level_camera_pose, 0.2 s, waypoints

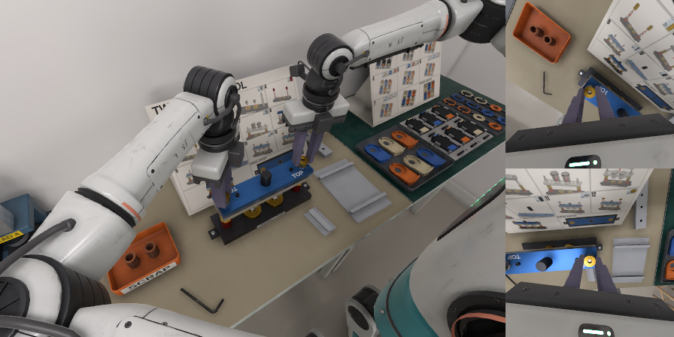R 137 457 430, 0 100 0, 95 0 31, 27. L -55 456 314, 0 100 0, 23 0 97, 27. Base. Camera 605, 2 76 65, 100 -2 0
R534614358500600500595500531027 L486614328500600500523500597027 B500500500

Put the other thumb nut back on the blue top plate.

R534614357500600500599500483000 L486615329500600500566500575000
